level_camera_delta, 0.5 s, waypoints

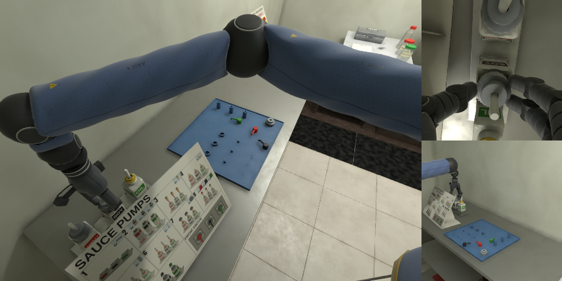R -323 592 281, 0 100 0, -88 0 48, 38, tips 0 -30 176, 15 31 178, -15 31 178. Base. Camera 729, 0 74 67, 100 -1 0

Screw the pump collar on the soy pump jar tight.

R500497499500500500510t500494501i500506500m500506500 B500500500
